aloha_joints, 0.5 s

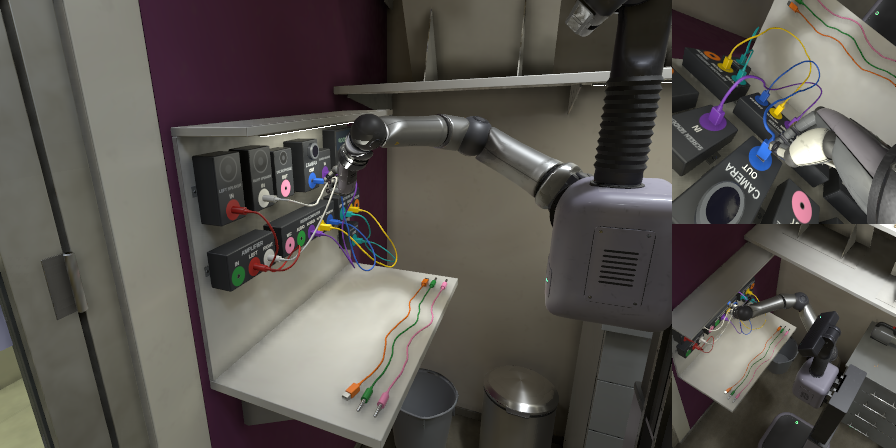R joints 118 30 80 92 70 92 71, 602 -114 349, 93 -31 -17, -22 -14 -97, 0, tips 17 37 103, 14 45 105, 5 38 53, -9 36 47. Torso joints 802. Base. Camera 168 723 534, 42 -86 -30, -90 -43 -4
[2.060, 0.521, 1.395, 1.605, 1.222, 1.605, 1.230, 0.00, 0.017, 0.037, 0.103, 0.014, 0.045, 0.105, 0.005, 0.038, 0.053, -0.009, 0.036, 0.047, 0.802, 0.000, 0.000, 0.000]

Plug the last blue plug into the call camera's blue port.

[2.045, 0.546, 1.409, 1.627, 1.206, 1.612, 1.227, 0.09, 0.011, 0.024, 0.105, 0.013, 0.051, 0.105, 0.005, 0.037, 0.061, -0.009, 0.034, 0.056, 0.801, 0.000, 0.000, 0.000]
